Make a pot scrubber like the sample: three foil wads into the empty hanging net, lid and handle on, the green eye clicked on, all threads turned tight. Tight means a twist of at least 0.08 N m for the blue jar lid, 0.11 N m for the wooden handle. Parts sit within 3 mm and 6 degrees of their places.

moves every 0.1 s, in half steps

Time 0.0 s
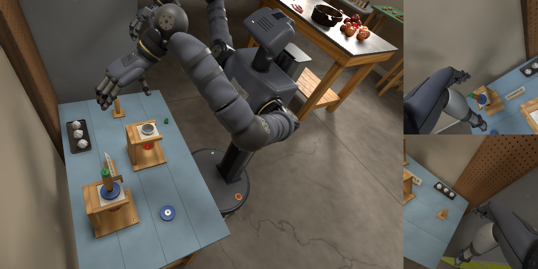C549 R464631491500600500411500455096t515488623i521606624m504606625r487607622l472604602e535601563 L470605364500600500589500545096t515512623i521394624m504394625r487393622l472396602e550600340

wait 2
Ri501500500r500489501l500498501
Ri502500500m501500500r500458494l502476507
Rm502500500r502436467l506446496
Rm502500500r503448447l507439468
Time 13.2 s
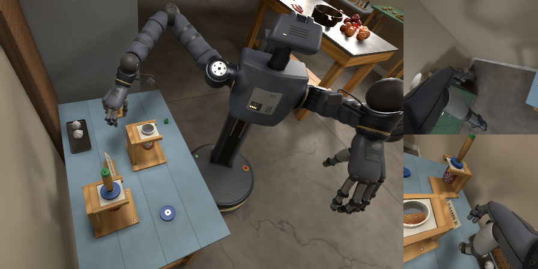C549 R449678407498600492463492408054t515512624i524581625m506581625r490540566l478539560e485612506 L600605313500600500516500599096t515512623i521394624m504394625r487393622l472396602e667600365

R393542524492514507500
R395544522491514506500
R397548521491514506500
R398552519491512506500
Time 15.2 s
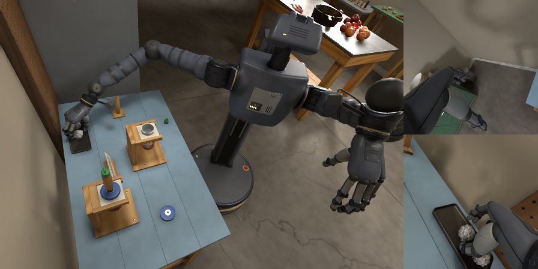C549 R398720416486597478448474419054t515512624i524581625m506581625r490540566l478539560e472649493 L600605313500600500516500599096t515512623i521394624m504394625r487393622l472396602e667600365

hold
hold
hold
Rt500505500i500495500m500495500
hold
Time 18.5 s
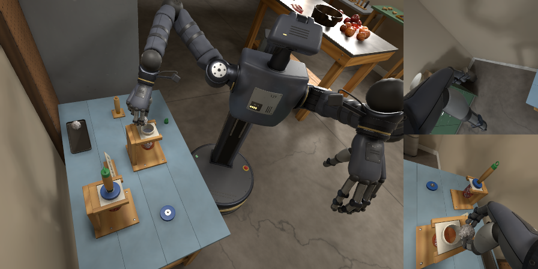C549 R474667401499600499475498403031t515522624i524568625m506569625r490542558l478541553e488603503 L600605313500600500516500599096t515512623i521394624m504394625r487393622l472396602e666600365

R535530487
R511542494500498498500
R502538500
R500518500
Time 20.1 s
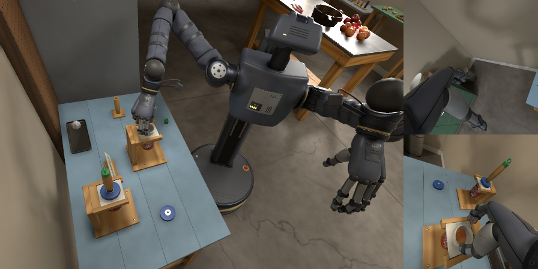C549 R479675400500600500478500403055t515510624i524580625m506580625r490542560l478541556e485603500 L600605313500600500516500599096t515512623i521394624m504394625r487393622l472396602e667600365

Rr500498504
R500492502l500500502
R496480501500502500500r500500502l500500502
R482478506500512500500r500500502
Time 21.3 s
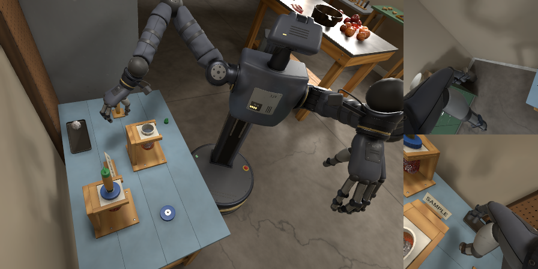C549 R445678412501600500417500444054t515512624i524581625m506581625r490540566l479539560e487597497 L600605313500600500516500599096t515512623i521394624m504394625r487393622l472396602e667600365

R412530530502552502500
R414532531500552500500
R414534531500552500500
R414538531502550502500
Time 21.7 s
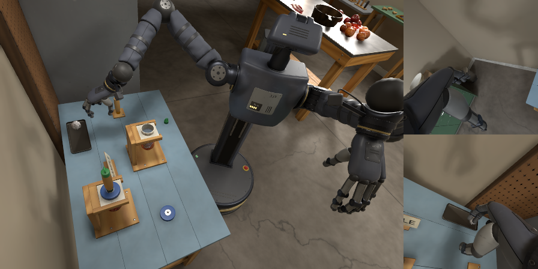C549 R428684417501600500403501476054t515512624i524581625m506581625r490540566l479539560e481601491 L600605313500600500516500599096t515512623i521394624m504394625r487393622l472396602e667600365

R412540528502550502500
R412544528500550500500
R412548528500546500500
R414554529500544500500
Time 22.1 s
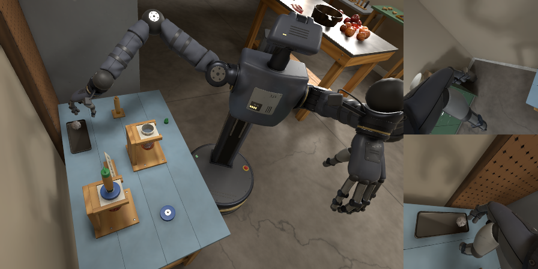C549 R405696425501600500401501517054t515512624i524581625m506581625r490540566l479539560e472610482 L600605313500600500516500599096t515512623i521394624m504394625r487393622l472396602e667600365

R416560527500542500500
R430562522502534502500
R450562514502522502500
R472546506500510500500
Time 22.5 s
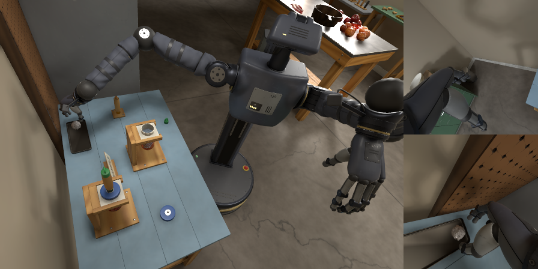C549 R392709429501600500408500539054t515512624i524581625m506581625r490540566l479539560e465624473 L600605313500600500516500599096t515512623i521394624m504394625r487393622l472396602e667600365

hold
R500502500
hold
hold
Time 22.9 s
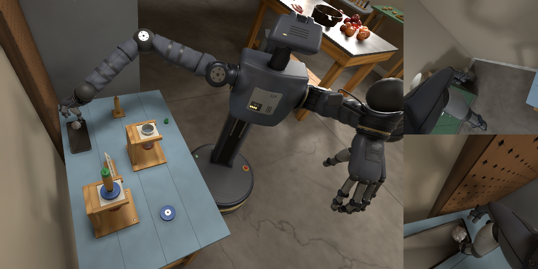C549 R391710429500600500408500539054t515512624i524581625m506581625r490540566l479539560e465627472 L600605313500600500516500599096t515512623i521394624m504394625r487393622l472396602e667600365

R500522498
R500542498
R500550500
R500546500
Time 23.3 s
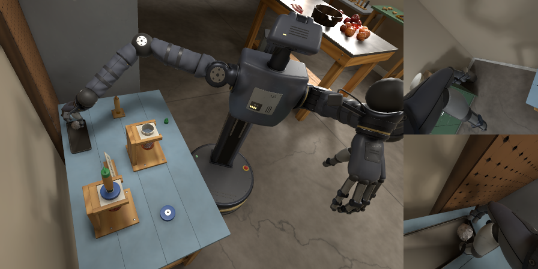C549 R391719429501600500408501539054t515512624i524581625m506581625r490540566l479539560e464630470 L600605313500600500516500599096t515512623i521394624m504394625r487393622l472396602e667600365

R502526500
hold
hold
R500498500
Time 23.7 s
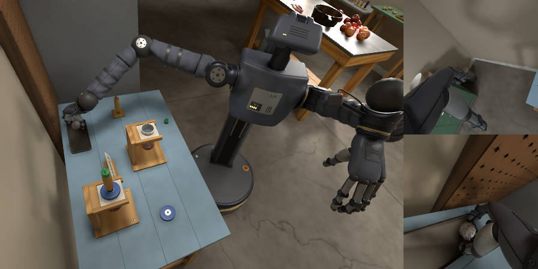C549 R391721429500600500408500539054t515512624i524581625m506581625r490540566l479539560e463632469 L600605313500600500516500599096t515512623i521394624m504394625r487393622l472396602e666600365

hold
Rt500505500i500495500m500495500
R500500500
Rt500505500i500495500m500495500
Rt500504500i500495500m500495500
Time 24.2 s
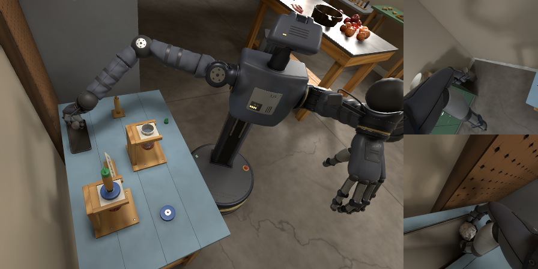C549 R391721429500600500408500539046t515516624i524577625m506577625r490540566l479539560e463632469 L600605313500600500516500599096t515512623i521394624m504394625r487393622l472396602e666600365

Rt500504500i500495500m500495500
Rt500504500i500495500m500495500
Rt500504500i500495500m500495500
Rt500504500i500495500m500495500
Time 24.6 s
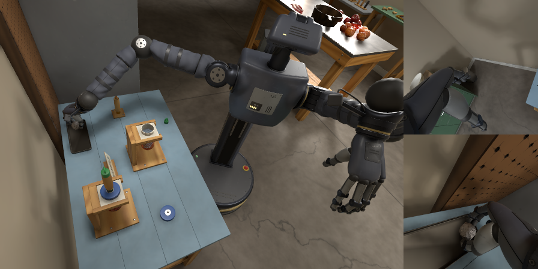C549 R391721429500600500408500539036t515520624i524571626m506570625r490540566l479539560e463632469 L600605313500600500516500599096t515512623i521394624m504394625r487393622l472396602e666600365

Rt500501500i500499500m500499500
Rt500506499i499498499m500499499r500500498l500500499
Rt500508499i499497499m500498499r500500497l500500497
Rt500509499i499495499m500496499l501500497
R500484500r500500497
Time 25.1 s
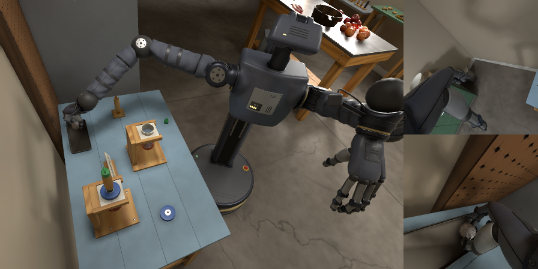C549 R391721429500600500408500539034t515521624i523570625m506570625r490540564l479539557e463632469 L600605313500600500516500599096t515512623i521394624m504394625r487393622l472396602e666600365

R502458500t501507499r500500497l501501498
R511432496i500496499l500500498
R531412490500498500500r500500497l500500498
R551404482500494500500r500500497l500500498
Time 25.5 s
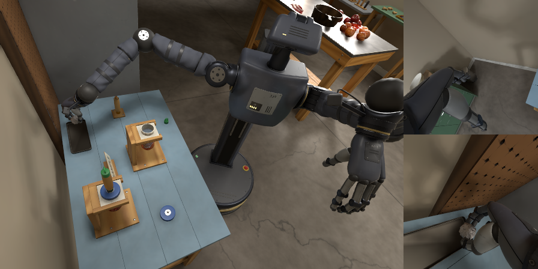C549 R393710428500600500408500539033t515521625i524570625m506570625r490540561l479540555e465624474 L600605313500600500516500599096t515512623i521394624m504394625r487393622l472396602e666600365

R569408476500492500500
R580418472500490500500
R588426470500488498500r499501499l500501499
R595434467500488498500e522468529
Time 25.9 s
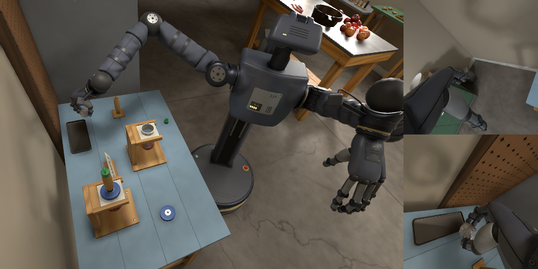C549 R408691423499600500405499532033t515521625i524570625m506570625r490540559l479540553e471611481 L600605313500600500516500599096t515512623i521394624m504394625r487393622l472396602e666600365

R597440466500488498500e519474525
R599448466500488498500r500501499l500501499
R604454465500488498500
R608458464500488498500
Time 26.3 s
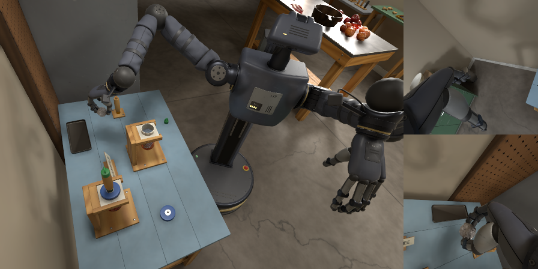C549 R430678416499600500403499524033t515521625i524570625m506570625r490541558l478541552e475606485 L600605313500600500516500599096t515512623i521394624m504394625r487393622l472396602e667600364

R608464464500488498500
R610470464498488498500
R612476465498488498500
R610484464500488498500
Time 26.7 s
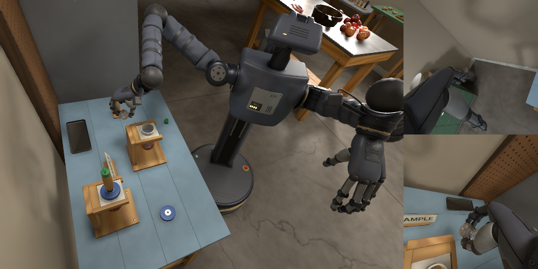C549 R457669407499600500401499514033t515521625i524570625m506570625r490542557l478542552e474606483 L600605313500600500516500599096t515512623i521394624m504394625r487393622l472396602e667600364

R606494465500488498500e476514450
R588506472500490498500e489490448
R561516480500492498500e497480458
R535526489e498486471
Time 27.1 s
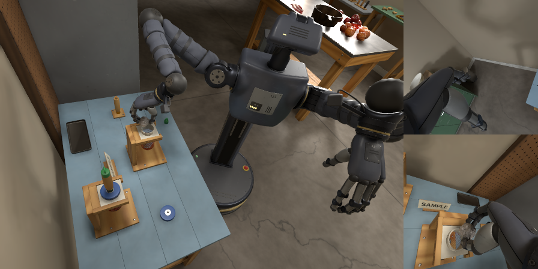C549 R476670401499600500400499506033t515521625i524570625m506569625r490542557l478542552e471605473 L600605313500600500516500599096t515512623i521394624m504394625r487393622l472396602e666600365

R515540497e494502480
R504538501
R500518500
hold
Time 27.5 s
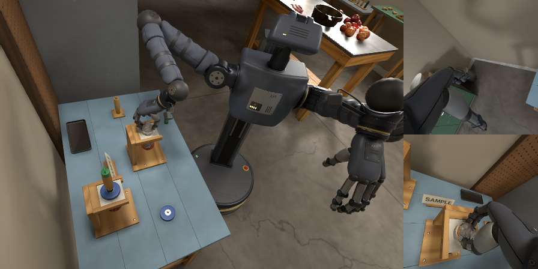C549 R478676401500600500400500506033t515521625i524570625m506569625r490542557l478542552e470606470 L600605313500600500516500599096t515512623i521394624m504394625r487393622l472396602e667600365

hold
hold
hold
Rt501506499i500497500m500497499
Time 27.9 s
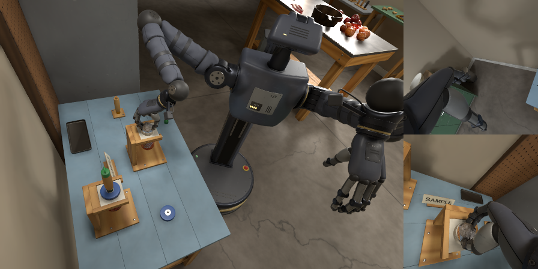C549 R478676401500600500400500506033t515521625i524570625m506569625r490542557l478542552e470606470 L600605313500600500516500599096t515512623i521394624m504394625r487393622l472396602e667600365

Rt500502500i500499500m500499500
R500500500t500499500i500501500m500501500
Rt500498500i500502500m500502500
Rt500497500i500503500m500504500
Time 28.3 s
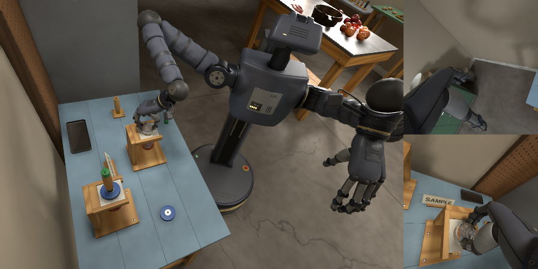C549 R478676401500600500400500506036t515520625i524571626m506571626r490542557l478542552e470606470 L600605313500600500516500599096t515512623i521394624m504394625r487393622l472396602e667600365

Rt500496500i500504500m500505500
Rt500489500i500512500m500512500r500500503l500499501
Rt500485500i500517500m500517500r500500504l501497503
Rr500499503l500499503
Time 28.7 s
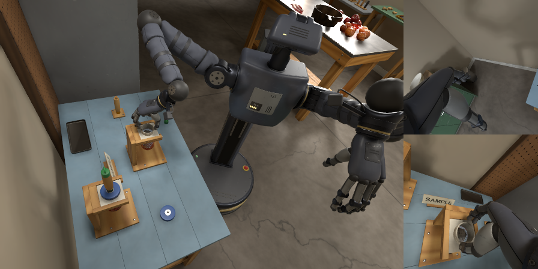C549 R478676401500600500400500506058t515510625i524583626m506583626r490542560l478540553e470606470 L600605313500600500516500599096t515512623i521394624m504394625r487393622l472396602e667600365

Rr500500502l500499502
Rr500500502l500500502
Rr500500502
R500498500r500500502l501500502
R500484498500498500500r500500502
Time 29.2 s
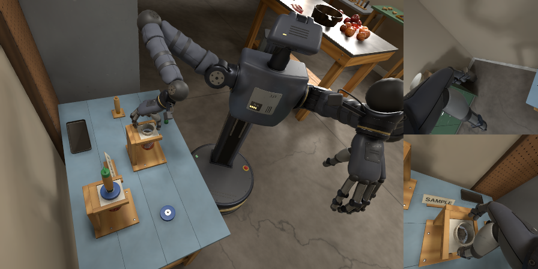C549 R478676401500600500400500506072t515503625i524590626m506590626r490541563l478539557e470606470 L600605313500600500516500599096t515512623i521394624m504394625r487393622l472396602e667600365

R501470494500496500500t500501500r500500502l500500502
R507474479500484500500l500500502
R511486459500470500500r500499501
R517502438500456500500r500499501
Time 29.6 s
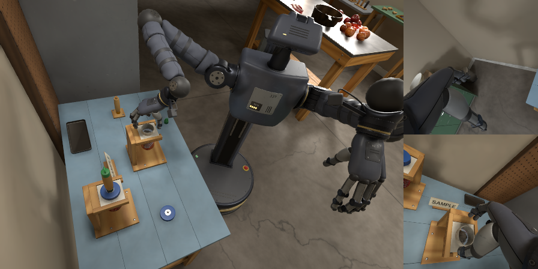C549 R479671396500600500400500493072t515503625i524590626m506590626r490541565l478539559e470606469 L600605313500600500516500599096t515512623i521394624m504394625r487393622l472396602e667600365

R524516425500446500500
R529528420500444500500e490510453
R531534421498446500500e497498448
R535540422498446500500
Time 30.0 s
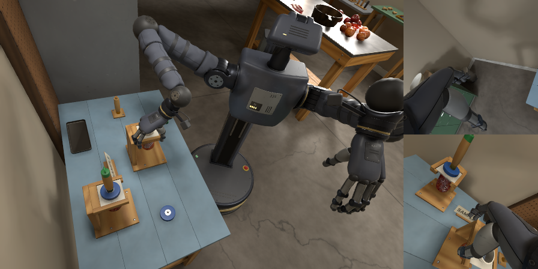C549 R484676381500600501409500458072t515503625i524590626m506590626r490540566l478539559e468607458 L600605313500600500516500599096t515512623i521394624m504394625r487393622l472396602e667600365

R535544422498446500500
R535548422498448500500
R535552422498450500500
R537554424498450500500
